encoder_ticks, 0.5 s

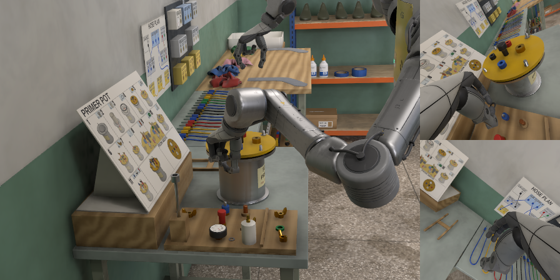R joints 71 95 -72 114 -105 52 -136, 562 -371 302, 0 0 -100, 100 1 0, 44, tips 14 20 134, 26 81 135, 7 81 136, -11 44 71. L joints 27 51 -35 123 54 -68 9, 572 202 143, 1 1 -100, -67 74 0, 0, tips 18 -39 122, 19 -62 124, 7 -48 71, -11 -45 63. Torso joints 812. Base. Camera 365 1463 687, 18 -92 -34, -98 -17 -6
2856,3128,1233,3342,855,2638,501,44,14,20,134,26,81,135,7,81,136,-11,44,71,2357,2627,1655,3445,2659,1272,2153,0,18,-39,122,19,-62,124,7,-48,71,-11,-45,63,812,0,0,2048

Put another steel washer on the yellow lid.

2856,3128,1233,3342,854,2638,502,45,14,21,134,26,81,135,7,81,136,-11,44,71,2414,2640,1656,3528,2741,1215,2160,0,19,-44,120,20,-57,122,7,-48,70,-11,-45,62,812,0,0,2048
